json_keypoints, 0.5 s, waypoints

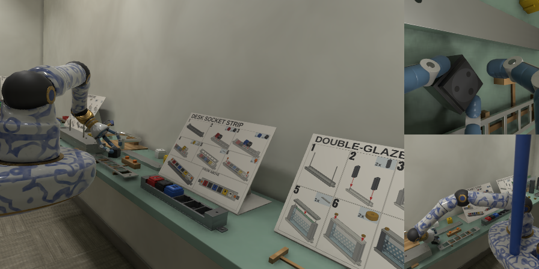R 392 468 49, 62 -45 -64, -25 -89 38, 44, tips 0 -33 146, 22 13 145, -27 18 146. Base. Camera 92 -790 338, 53 84 -15, 85 -52 10
{"arm": {"points": [318.0, 522.3, 125.7, 400.5, 496.7, 36.4, 384.3, 439.5, 61.0], "thumb": [0.0, -32.7, 146.0], "index": [22.1, 13.1, 144.6], "middle": [-26.8, 17.7, 146.0]}, "base": [0.0, 0.0, 0.000]}

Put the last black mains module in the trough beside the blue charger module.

{"arm": {"points": [318.2, 520.9, 143.5, 398.3, 486.5, 58.2, 387.5, 447.7, 74.9], "thumb": [0.0, -23.7, 144.0], "index": [16.3, 9.2, 143.1], "middle": [-17.4, 8.7, 143.0]}, "base": [0.2, 0.2, 0.000]}
